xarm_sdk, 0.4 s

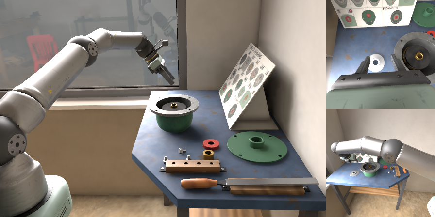R 724 -351 156, -2 -61 -79, -100 -2 4, 61. Camera -461 -428 553, 91 9 -41, 8 -100 -5
arm.set_servo_cartesian([724.4, -351.3, 155.9, 176.9, -37.3, -86.8])
arm.set_gripper_position(475)

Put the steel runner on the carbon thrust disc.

arm.set_servo_cartesian([748.1, -350.6, 69.2, 179.7, -30.6, -71.3])
